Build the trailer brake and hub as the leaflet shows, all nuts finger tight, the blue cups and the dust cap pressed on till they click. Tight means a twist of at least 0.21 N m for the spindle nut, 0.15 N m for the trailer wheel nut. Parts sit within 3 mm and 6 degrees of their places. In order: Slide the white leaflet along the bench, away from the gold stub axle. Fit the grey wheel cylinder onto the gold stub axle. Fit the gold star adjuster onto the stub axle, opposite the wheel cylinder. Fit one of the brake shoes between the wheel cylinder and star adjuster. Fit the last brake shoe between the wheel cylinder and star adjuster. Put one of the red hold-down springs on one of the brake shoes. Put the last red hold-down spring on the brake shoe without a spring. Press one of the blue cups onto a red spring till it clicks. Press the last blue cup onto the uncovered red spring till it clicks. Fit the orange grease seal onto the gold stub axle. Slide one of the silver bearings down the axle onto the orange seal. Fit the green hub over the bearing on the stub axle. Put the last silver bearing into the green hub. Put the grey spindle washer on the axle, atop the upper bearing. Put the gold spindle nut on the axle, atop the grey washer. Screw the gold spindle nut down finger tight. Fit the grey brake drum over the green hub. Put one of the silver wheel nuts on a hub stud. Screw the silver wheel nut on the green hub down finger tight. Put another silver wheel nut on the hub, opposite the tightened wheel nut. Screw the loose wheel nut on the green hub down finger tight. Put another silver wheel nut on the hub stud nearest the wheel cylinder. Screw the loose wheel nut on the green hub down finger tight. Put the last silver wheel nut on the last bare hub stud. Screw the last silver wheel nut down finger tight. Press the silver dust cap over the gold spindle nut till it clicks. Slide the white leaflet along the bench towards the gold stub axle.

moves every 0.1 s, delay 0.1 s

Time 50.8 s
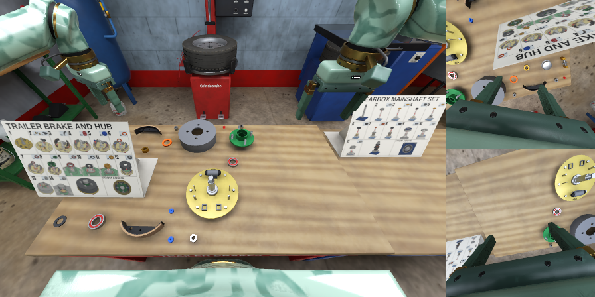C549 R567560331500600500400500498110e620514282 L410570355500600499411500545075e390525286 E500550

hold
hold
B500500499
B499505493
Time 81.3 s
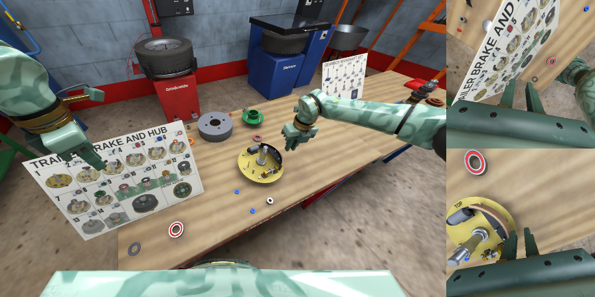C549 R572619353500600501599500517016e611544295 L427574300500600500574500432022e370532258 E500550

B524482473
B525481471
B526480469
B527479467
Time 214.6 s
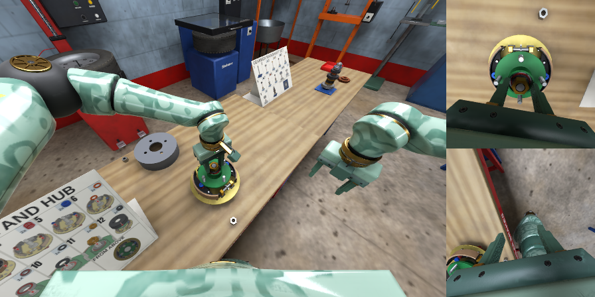C549 R578600304500600500570500429068e637537262 L495611323500600500423499436044e430529307 E500550

L499499500501440500500
L500500500501441499500
L500500500500441499500
L500500499500441500500
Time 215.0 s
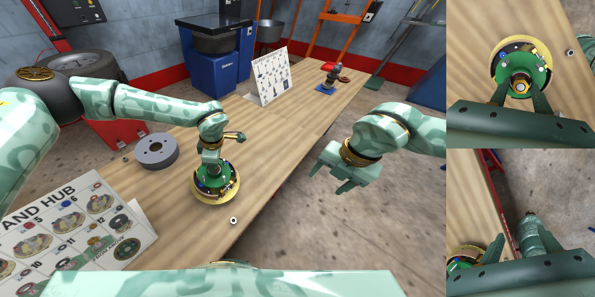C549 R578600304500600500570500429068e637537262 L495611323500600500500500400044e428533307 E500550

L499500500501441500500
L499500500501441500500
L500499500500440500500
L500500499500440500500
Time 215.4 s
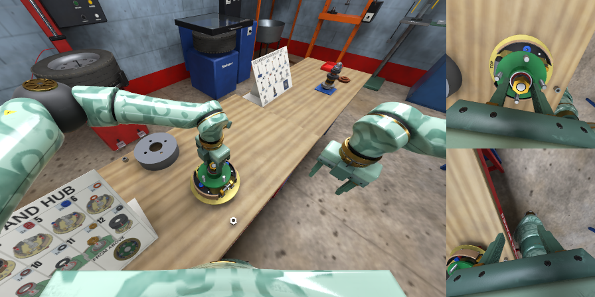C549 R578600304500600500570500429068e637537262 L494611324500600500577500436044e426538307 E500550

L500500499501441500500
L499500499501441500500e496518498
L499500499500441500500
L499500499500441500500
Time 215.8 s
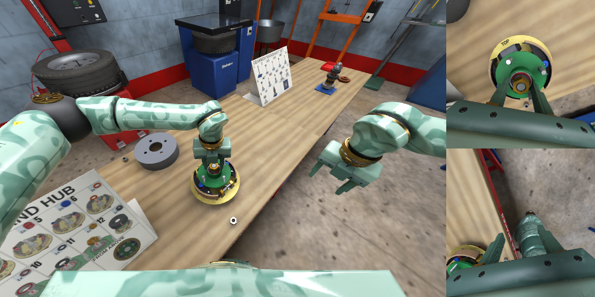C549 R578599303500600500570500429068e637537262 L494611323500600500600500507044e425544306 E500550

L500500500500441500500
L500500499501441500500
L500500499501445500460
L500500499500465500460
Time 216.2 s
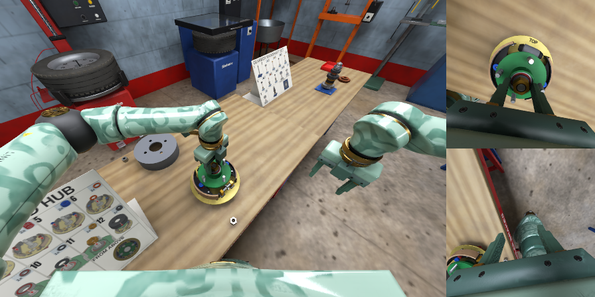C549 R578599303500600500570500429068e637536262 L494611323500600500550500586044e424551305 E500550

L500500500500487500460
L500500498500498500490
L500500498500504500490
L500500498500525500490
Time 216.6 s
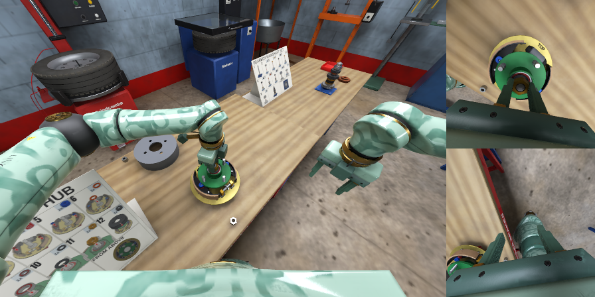C549 R578599303500600500570500429068e637536262 L494611323500600500531500595030e424553304 E500550

L500500499499547500500
L500500499499558500500
L500500499500560500500
L499500498500560501500
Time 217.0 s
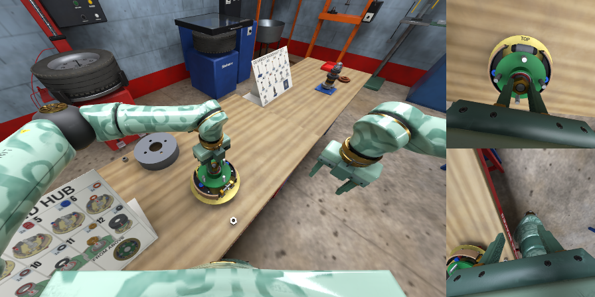C549 R578599303500600500570500429068e637536262 L494611324500600500583500556029e425549305 E500550

L499500498500561501500
L499500498500561501500
L499500498500560501500
L499500498500560501500
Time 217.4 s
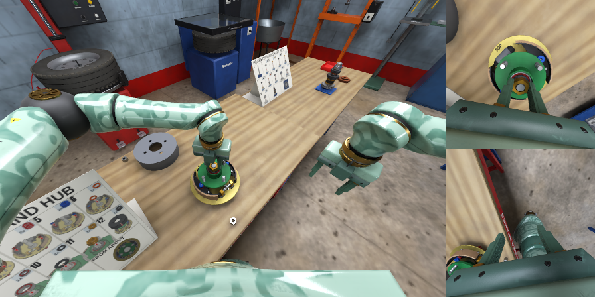C549 R578599303500600500570500429068e637536261 L494611324500600500598500483029e425542306 E500550

L499500498500560501500
L499500498500560501500
L499500498500560501500
L499500499500560501500
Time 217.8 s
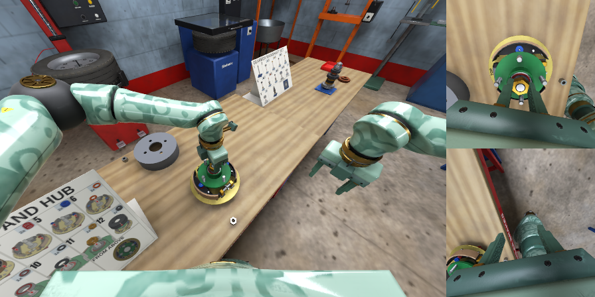C549 R578599303500600500570500429068e637536262 L495611323501600500541500409029e427536307 E500550

L499499499500560501500
L499499499500560501500
L499499499500560501500
L499499499500559501500
